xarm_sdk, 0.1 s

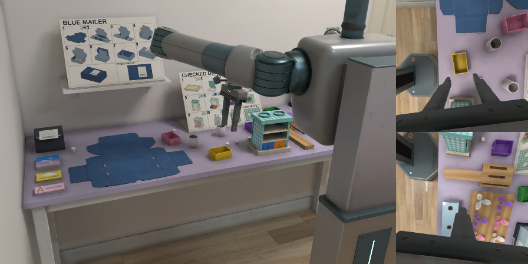R 569 -325 220, 0 0 -100, 100 -2 0, 0. L 520 163 136, -2 11 -99, 98 18 0, 63. Base. Camera -884 783 762, 87 -30 -39, -32 -95 1
right.set_servo_cartesian([568.8, -325.0, 220.2, 179.9, -0.1, 89.0])
right.set_gripper_position(0)
left.set_servo_cartesian([520.2, 162.5, 136.2, -179.9, -6.2, 100.2])
left.set_gripper_position(415)
base.move(0.0, 0.0, 0.0)

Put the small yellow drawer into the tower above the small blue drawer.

right.set_servo_cartesian([568.9, -324.9, 220.2, 179.9, -0.1, 89.0])
left.set_servo_cartesian([516.9, 168.1, 86.0, -179.9, -6.1, 100.2])
base.move(0.0, 0.1, 0.0)
